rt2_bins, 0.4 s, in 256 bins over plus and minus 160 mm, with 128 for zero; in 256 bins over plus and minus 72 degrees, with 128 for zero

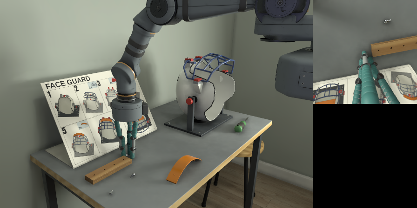R 601 195 13, 0 1 -100, -54 84 0, 20. Camera -15 760 472, 62 -72 -31, -76 -65 0

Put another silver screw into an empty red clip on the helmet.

0 128 128 127 128 128 128 234
